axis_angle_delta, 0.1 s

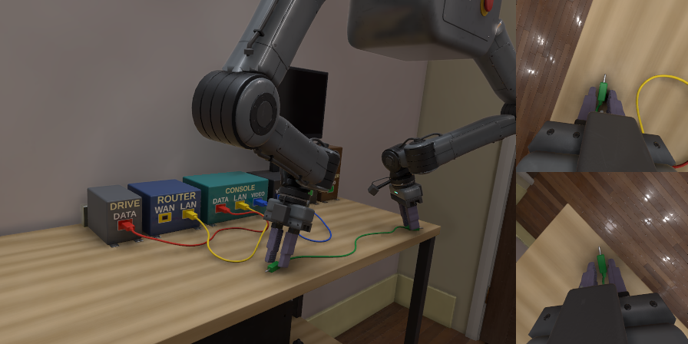R 98 -306 21, -19 -28 -94, -83 56 0, 23. L 138 214 20, -7 34 -94, 98 21 0, 23. Base. Camera -369 741 347, 73 -66 -19, -66 -75 6

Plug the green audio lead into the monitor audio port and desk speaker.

right position: -0.1 0.1 -0.5; rotation: -0.19 -0.63 0.75 0.1
left position: 0.0 0.0 -0.5; rotation: -0.26 -0.95 -0.15 0.1
base: 0.0 0.0 0.0
